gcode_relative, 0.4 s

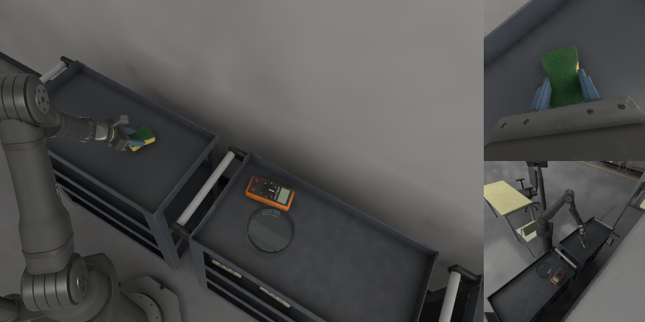R 219 530 24, 64 25 -73, 36 -93 0, 49. Camera 349 -270 1102, 18 49 -85, 97 -25 6

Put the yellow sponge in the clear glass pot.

G91 G1 X-6.1 Y51.4 Z0.1 A0.0 B0.0 C0.0 S47.5
